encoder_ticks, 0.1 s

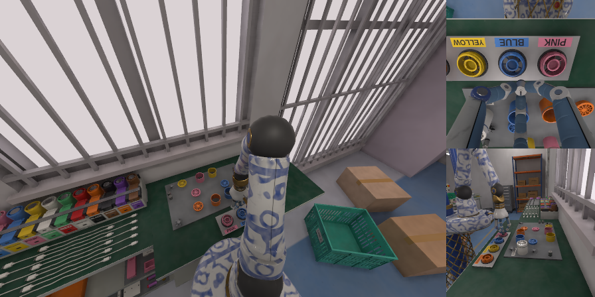R joints 30 24 8 133 -7 23 -76, 365 -126 834, 1 0 -100, 50 86 1, 15, tips 0 -15 146, 14 8 146, -13 8 146. Torso joints 514. Base. Camera 17 115 1549, 70 -32 -63, -42 -91 0
2387,2318,2137,3563,1967,2313,1184,15,0,-15,146,14,8,146,-13,8,146,514,0,0,2048

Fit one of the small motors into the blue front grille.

2426,2322,2128,3594,1956,2282,1149,0,0,-7,143,4,3,140,-3,2,141,514,0,0,2048
